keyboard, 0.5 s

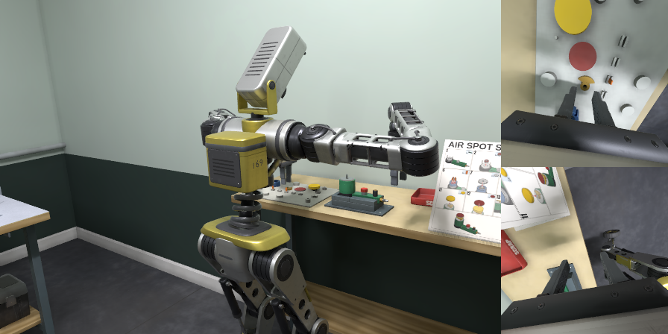R 444 377 1289, 0 100 0, -65 0 -76, 58. L 124 498 1773, 0 100 0, -62 0 -78, 30. Base. Camera 536, -1 23 97, 100 6 0

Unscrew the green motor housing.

L> d43 r58 s48 e32
